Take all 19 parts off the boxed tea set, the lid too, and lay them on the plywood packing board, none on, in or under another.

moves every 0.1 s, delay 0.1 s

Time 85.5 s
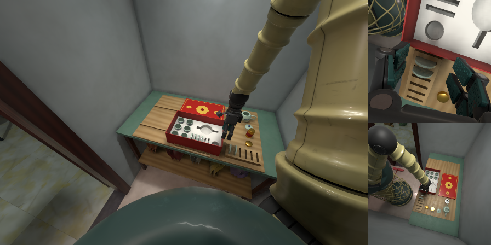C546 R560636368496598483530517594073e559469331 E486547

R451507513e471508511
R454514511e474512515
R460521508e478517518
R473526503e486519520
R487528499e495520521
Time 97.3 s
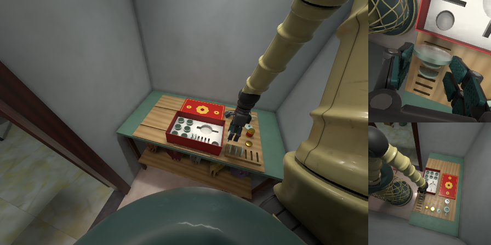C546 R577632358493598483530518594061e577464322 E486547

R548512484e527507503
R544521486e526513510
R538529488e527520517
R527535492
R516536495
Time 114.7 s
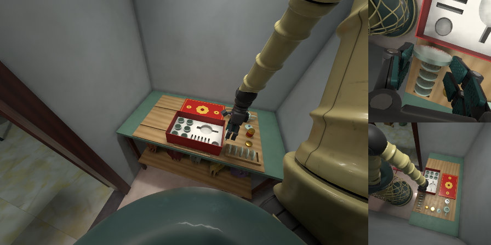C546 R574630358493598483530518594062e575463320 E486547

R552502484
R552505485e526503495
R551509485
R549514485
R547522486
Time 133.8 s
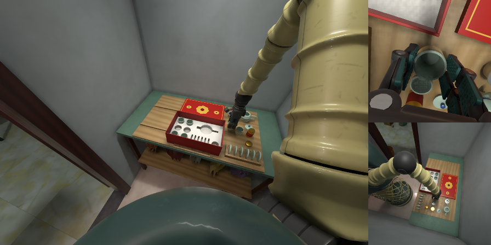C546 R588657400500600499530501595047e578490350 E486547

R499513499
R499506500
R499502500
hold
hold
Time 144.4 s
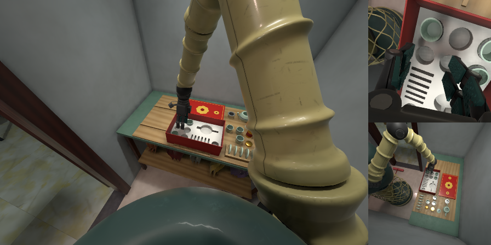C546 R497640386495598480530521593059e521481338 E486547

R484521497
R494527495
R496531494
R497529494
R499521496
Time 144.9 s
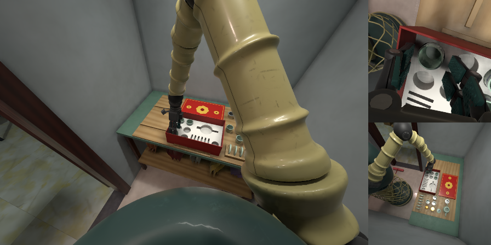C546 R487655384494598480530521593059e514492346 E486547

R501511498
R501504498
hold
hold
R500500499500500500484
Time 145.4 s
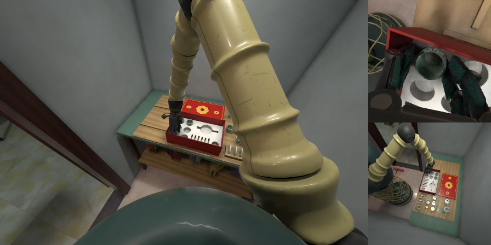C546 R488659383494598480530521593058e514494347 E486547

hold
hold
hold
R500495500
R500487500
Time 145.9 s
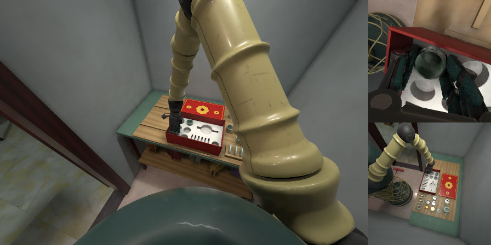C546 R488659383494598480530521593049e514494347 E486547

R500476500500500500490e500483486
R500467499
R499468500
R500479500
R500491501
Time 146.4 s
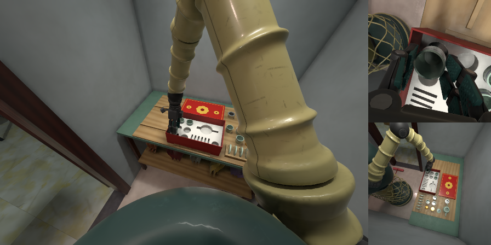C546 R488645383494598481530520593049e515485340 E486547

hold
R500499500
R500499499
hold
R508498500
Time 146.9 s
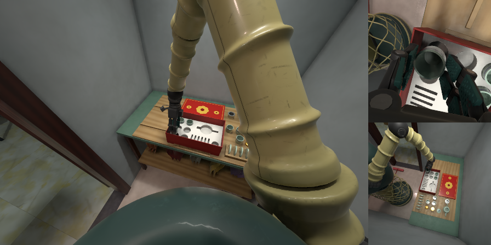C546 R488644383494598480530521593049e516484338 E486547

R522493500
R536487499
R546483499e530483494
R550483499e531484492
R551483499e532485492
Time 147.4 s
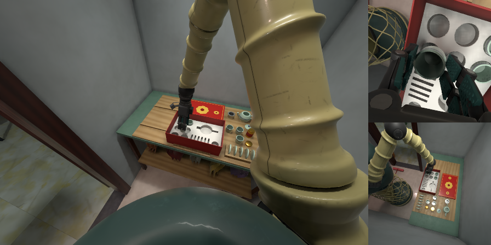C546 R508637383493598480530521593049e530476336 E486547

R552485499e532486493
R554486499e533488493
R555488499e533490493
R555489499e532491493
R555490500
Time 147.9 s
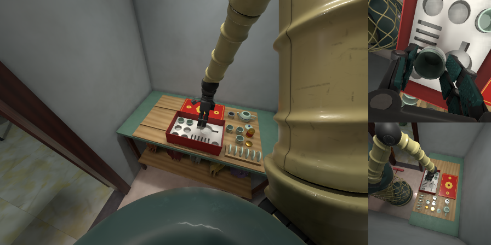C546 R538630382493598480530521593049e550470332 E486547

R554492500
R554495500
R555498499
R553504498e527504501
R550512498
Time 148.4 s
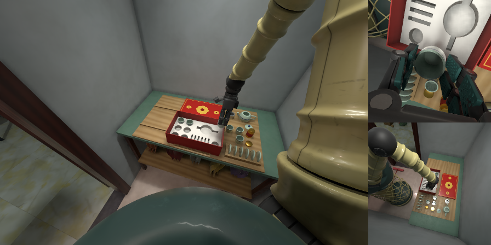C546 R565628382493598480530521593049e566469330 E486547

R542522499
R529532499
R517541500
R506548501
R500547500
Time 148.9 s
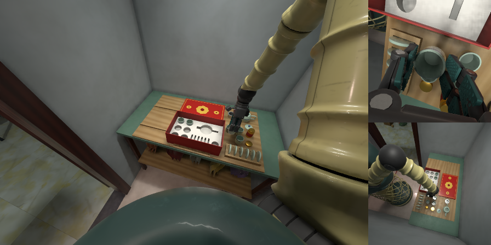C546 R582645382493598480530521593049e579478339 E486547

R499541500
R500531500e500523520
R499521500
R499511500
R499504499
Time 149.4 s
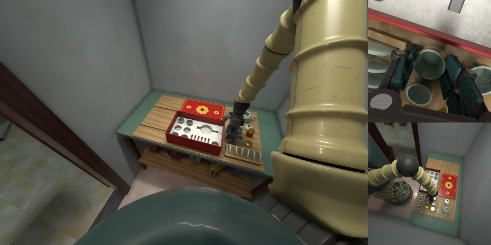C546 R582663382494598480530521593049e580493352 E486547

hold
hold
R499500500500500500514
R499500500500500500510
hold
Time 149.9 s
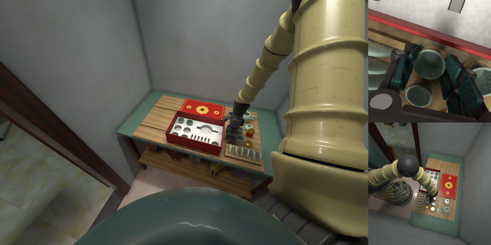C546 R582663382494598480530520593053e580493352 E486547

R500500499
R500497500
R501485502
R502470505
R501460507
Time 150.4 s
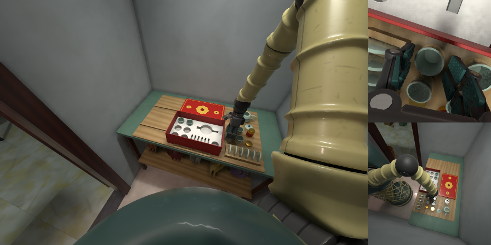C546 R582657383494598480530521593059e580489348 E486547

R499456509501500500500
R492462511503500499500
R483470512504500498500
R468478514505500497500e466484489
R455483516507500497500e458487492
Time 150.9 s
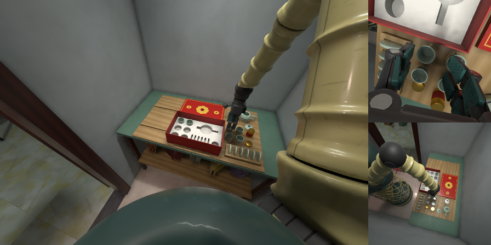C546 R577639389495599486530515594059e576478339 E486547

R449489516508500498500e456491495
R448494514508500498500e456495497
R448500513508500498500e455499499
R447503513508500498500
R447505513508500498500
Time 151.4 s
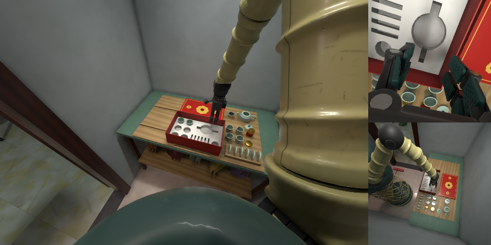C546 R546636397501600502531498595059e545474336 E486547

R448506513508500498500
R448509513508500498500
R450511513508500498500
R456513513507500498500
R464516511506500499500
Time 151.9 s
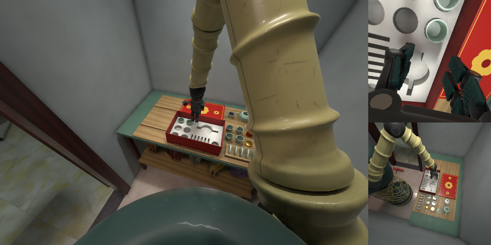C546 R519641405506599516530483594059e517480335 E486547

R480519509504500500500
R493523507502500500500
R501528506
R502530506
R502525505
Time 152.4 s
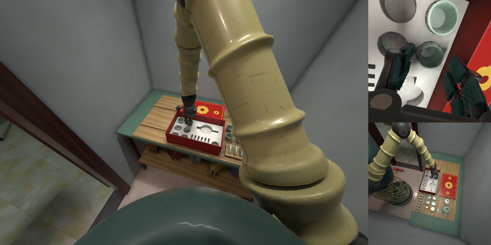C546 R513655409507598519530480593059e510491343 E486547

R502516502
R502507501
hold
hold
hold
hold
